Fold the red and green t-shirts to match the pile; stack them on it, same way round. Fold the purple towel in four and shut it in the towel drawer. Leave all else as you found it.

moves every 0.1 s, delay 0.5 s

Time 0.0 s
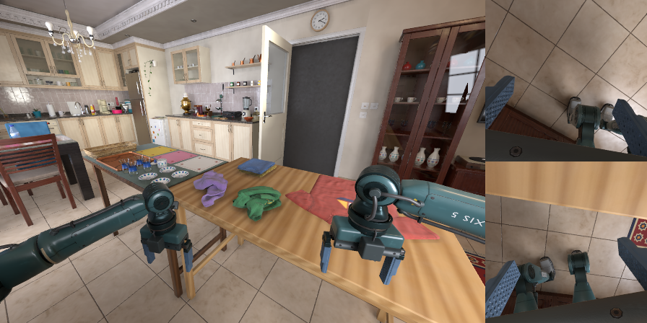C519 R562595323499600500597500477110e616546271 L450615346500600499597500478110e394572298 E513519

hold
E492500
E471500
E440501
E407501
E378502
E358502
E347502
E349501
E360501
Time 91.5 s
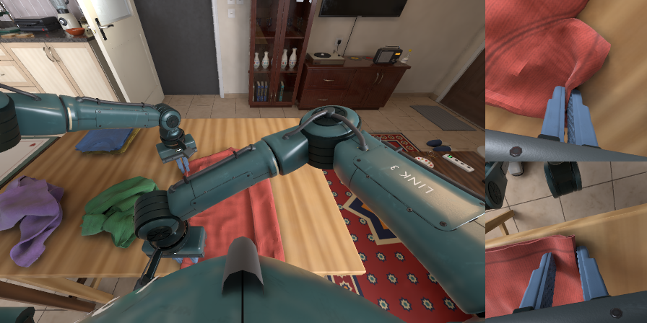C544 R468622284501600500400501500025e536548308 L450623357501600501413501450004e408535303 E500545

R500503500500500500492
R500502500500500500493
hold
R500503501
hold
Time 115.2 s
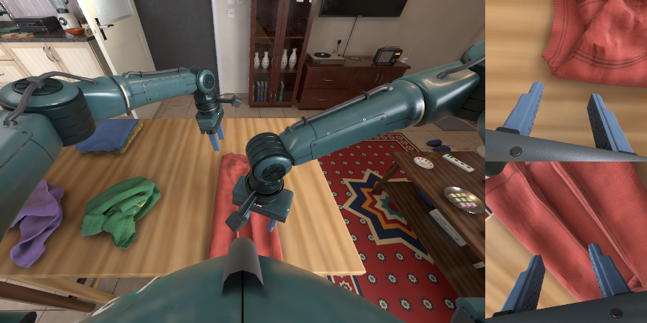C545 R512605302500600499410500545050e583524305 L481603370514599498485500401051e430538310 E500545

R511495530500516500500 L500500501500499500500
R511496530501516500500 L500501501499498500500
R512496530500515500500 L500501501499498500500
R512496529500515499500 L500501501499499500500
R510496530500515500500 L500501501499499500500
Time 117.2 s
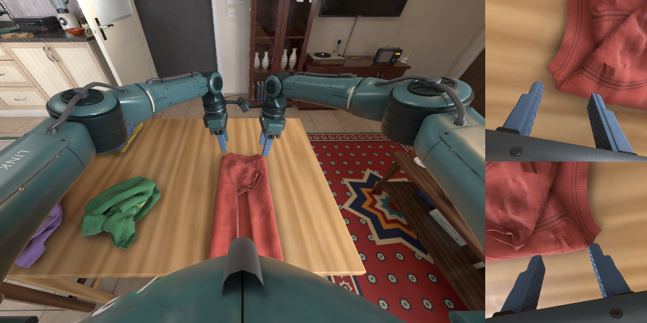C545 R520608370486599493497507600050e565540311 L486608373514599493499493400051e442543312 E500545

R500499500500500500500
hold
hold
hold
hold
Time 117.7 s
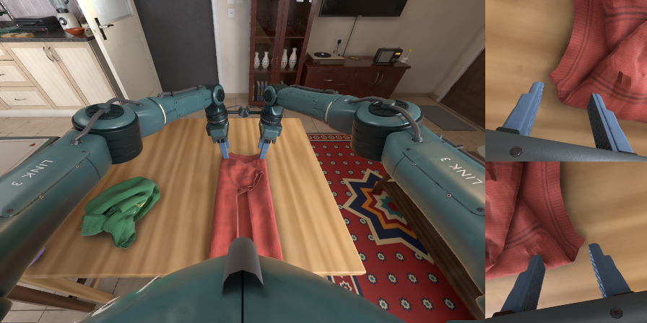C545 R519616373486599493500507600050e560546311 L486616374514599493499493400051e445548311 E500545

R500503500500500500504 L500504500500499500504
R500506500 L500507500
R499508501 L500509500
R500508501 L500508500
R500508500 L500508500
R500507500 L500507500
L500505500
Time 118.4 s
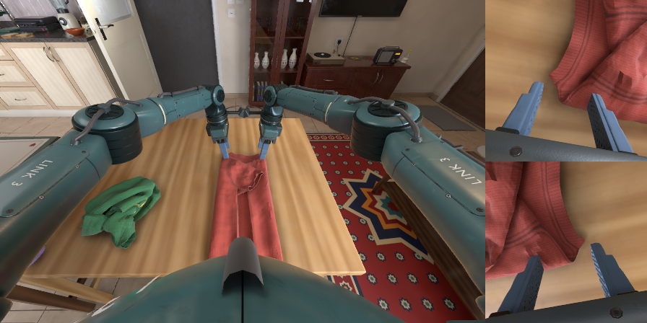C545 R519618373485599493500507600054e560547311 L486617374514599493500493400055e446549311 E500545

hold
hold
R500501500
hold
R500502500500500499500 L500501500
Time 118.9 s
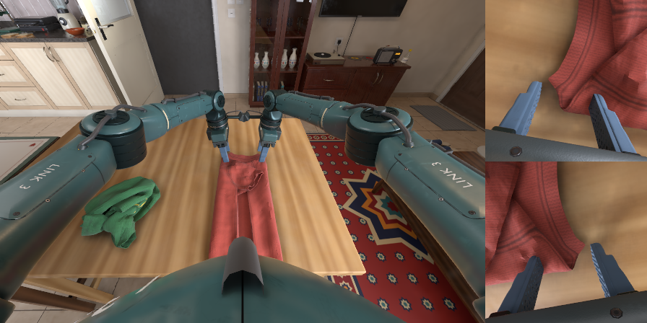C545 R519621373485599493500507600054e558549311 L486621374514599493500493400055e447551311 E500545

R499502500 L501503500
R499503500 L501504500
R500503500 L500504500
R500504500 L500504500
R500504500 L500504500
R500504500
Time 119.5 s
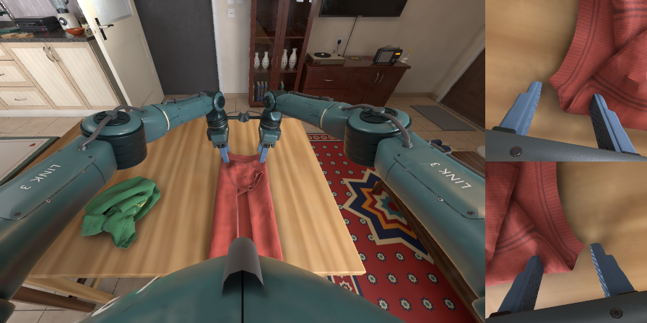C545 R519621373486599493500507600054e558550311 L486621374514599493500493400055e447551311 E500545

hold
hold
hold
R500504500 L500505500
L500504500
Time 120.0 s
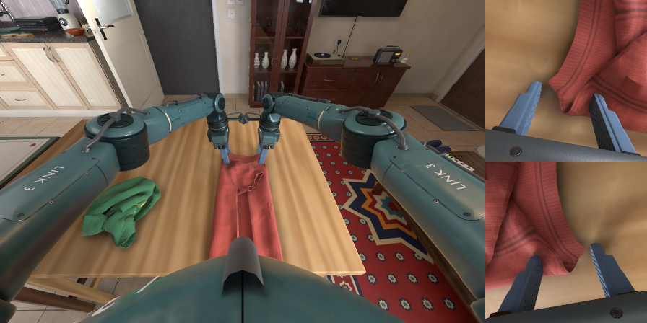C544 R519623374486599493500507600054e557551311 L486622374514599494500493400055e448552311 E500545

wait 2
R500504499500500500460 L500504498499500500460
R500504496500500500460 L500504496499500500460
R500503494500500500460 L500504494500500500460
R500503493500500500490 L500504493500500500490
R500504494500500500490 L500504494500500500490
R500504493500500501490 L500504494500500500490
R500504492500500500490 L500503493500500500490
R500504493500500500490 L500504494500500500490
R500503495499500500490 L500504495500500500490
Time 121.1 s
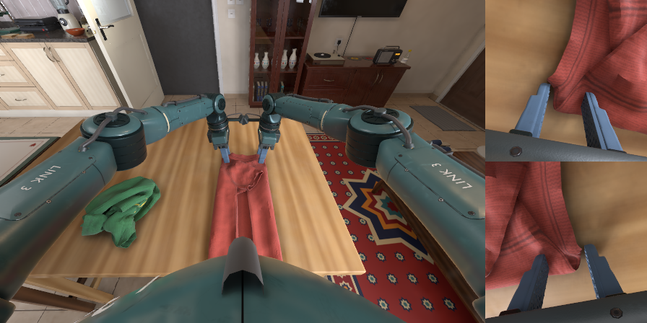C544 R519623372486599493500507600036e561550311 L487622372514599493500493400028e444551311 E500545

R500504497500500500491 L500504496500500500491
R500504499500500500492 L499504500500500500495
R501504500500500500495 L499504500499500500495
hold
R500505500
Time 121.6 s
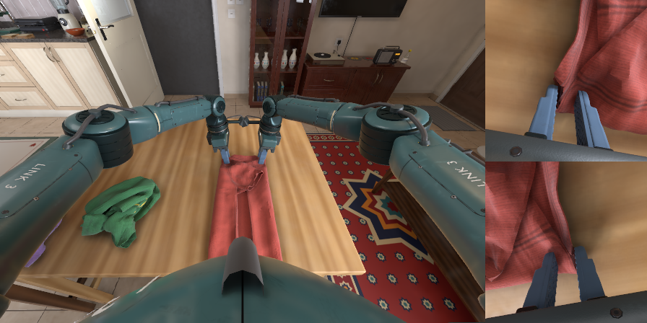C544 R519622369486599494500507600017e565548311 L487622369514599493501493400019e440550311 E500545

hold
hold
R500498499501500500490 L500497500502501500500
R500491498503499500500 L500490499504501500500
R501487498504499500500 L499485499505500500500
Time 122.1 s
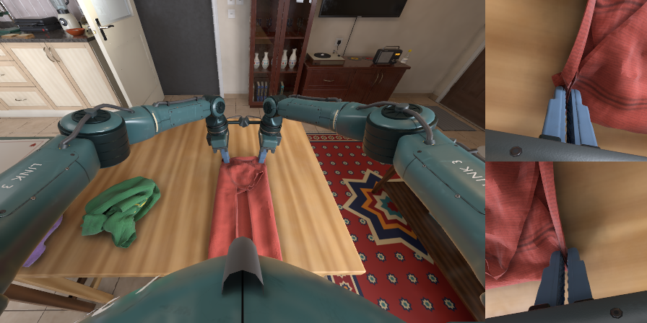C544 R519622368486599494501506600006e566548311 L487622368514599493500493400005e439550311 E500545

R501483498504500500500 L499483498505500500500
R500480497506500500500 L500480497507500500500
R500478494508500500500 L500478494509500500500
R501476492509500500500e522476494 L500476492509500500500
R500477491509500500500 L500477492509500500500
R500480491509500500500 L500479491509500500500e482480494
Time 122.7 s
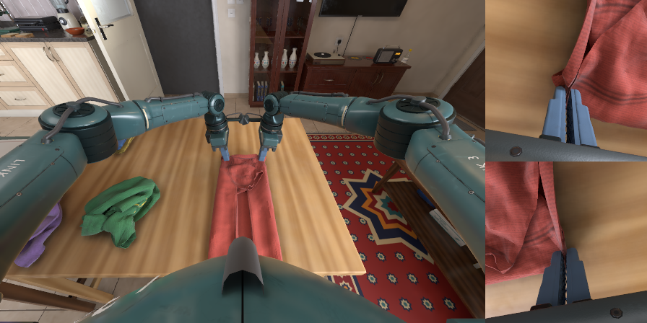C545 R519617367486599499500501600004e571544310 L486617368514599499500499400004e433546311 E500545

R500483489509500501500 L500482490509500500500e484482494
R500484489509500501500 L500483489509500500500e486483494
R500484489509500500500 L500484489510500500500
R500484489509500500500 L500484489509500500500
R500483489510500500500 L500484489509500500500
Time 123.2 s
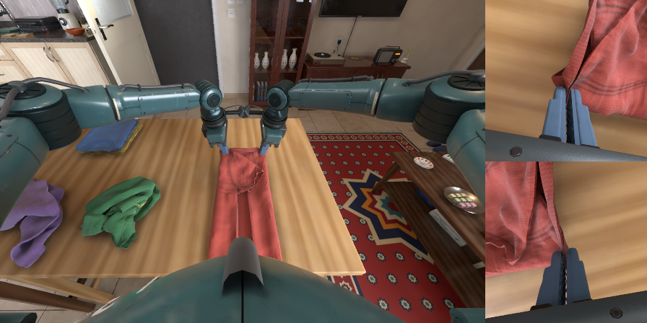C545 R519605363486598515500485599004e582533307 L486605364514598516500516401004e422536308 E500545

R500485486510500500500 L500485487510500500500
R501486484510500500500 L500486485510500500500
R501487483510500500500e510485491 L500486484510500500500
R500487483510500500500 L500486483510500500500
R500486483510500500500 L500486483510500500500
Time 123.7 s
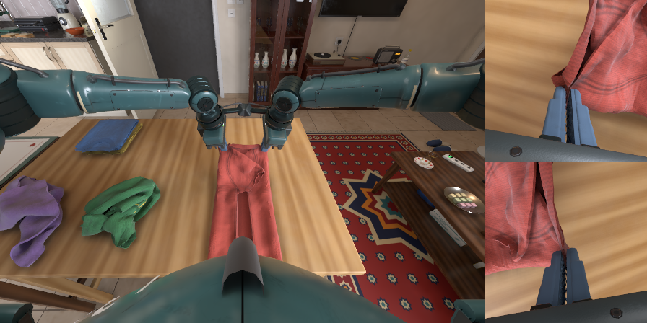C545 R519596358486594532500468595004e589525303 L487596358514594532500533406004e414528305 E500545

R500487485509500500500 L500487484509500501500
R500492491506500500500 L500492490506500501500
R500497497 L500498497502500500500
R500500500
hold
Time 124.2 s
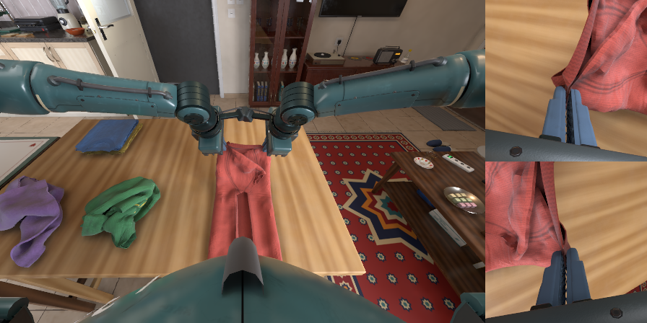C545 R519589349486586549500451587004e595518299 L487589349514586550500550413004e409523301 E500545

hold
hold
R500501501
R500501502 L500500501 B499500500
R500500503 L500500503 B497500500
